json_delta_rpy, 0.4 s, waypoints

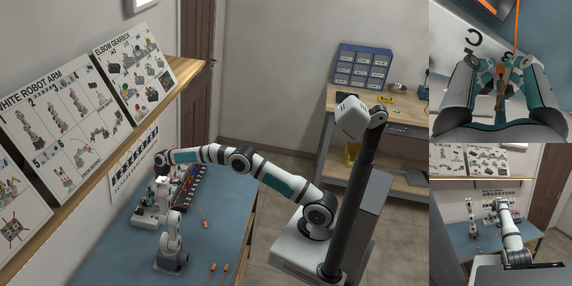R 789 135 65, 4 19 -98, 0 98 19, 38, tips 0 -27 147, 25 -8 147, 16 22 147, -15 22 147, -25 -8 147. Base. Camera -153 1164 1289, 44 -72 -53, -83 -55 5

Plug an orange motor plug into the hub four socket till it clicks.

{"arm": {"position": {"x": 0.1, "y": 0.6, "z": 17.0}, "grip": 0.26, "thumb": {"thumb_x": 0.0, "thumb_y": -3.5, "thumb_z": -0.8}, "index": {"index_x": 3.8, "index_y": -1.1, "index_z": -0.1}, "middle": {"middle_x": 2.5, "middle_y": 2.1, "middle_z": 0.0}, "ring": {"ring_x": -2.9, "ring_y": 2.7, "ring_z": 0.0}, "little": {"little_x": -3.8, "little_y": -1.0, "little_z": 0.0}}, "base": {"forward": 0.1, "left": 0.1, "turn_left": 0.0}}
